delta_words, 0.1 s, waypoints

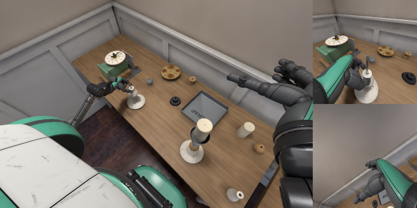R 184 217 201, -32 24 92, 95 10 30, 96, tips 15 -12 123, 21 106 124, 4 106 125, -13 107 122, -28 104 102. L -203 646 521, 59 81 6, 8 2 -100, 10, tips 16 -30 124, 19 -65 126, 6 -45 63, -10 -43 56, -22 -42 51. Base. Camera 794, -7 84 53, 100 8 0

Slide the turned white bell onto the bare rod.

R away 1 tipaway 0 L right 1 down 41 tipleft 1 close 10t502479493i500522492m500500500r500500500l500500500 B500500500
